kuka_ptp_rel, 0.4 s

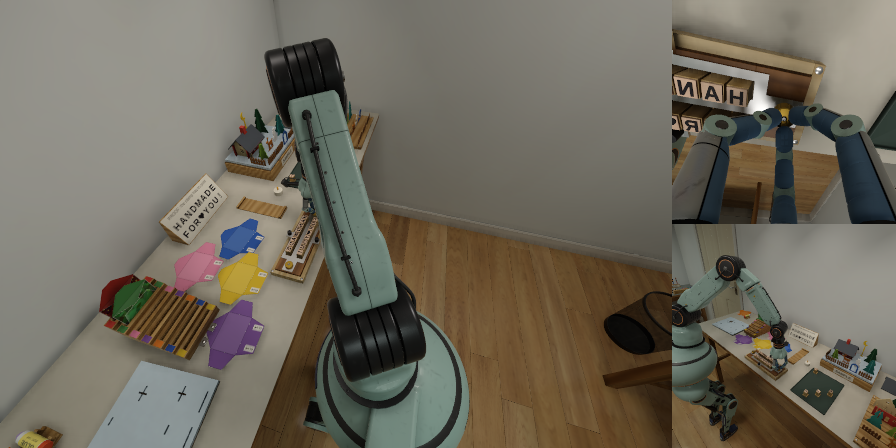R joints 58 41 101 11 34 41, 248 -441 53, 0 -1 -100, -31 -95 0, 10, tips 0 -11 145, 12 7 146, -12 7 145. Torso joints 283. Base. Head -73 51. Camera -7 138 728, 18 -61 -77, -96 -29 0

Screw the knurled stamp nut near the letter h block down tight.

PTP_REL {A1 -0.03, A2 0.02, A3 -0.01, A4 -0.32, A5 0.00, A6 31.60}
GRIP(8.1)
SET_thumb({thumb_x 0.0, thumb_y 3.0, thumb_z -2.0})
SET_index({index_x -3.0, index_y -1.5, index_z -3.0})
SET_middle({middle_x 3.5, middle_y -1.5, middle_z -3.6})
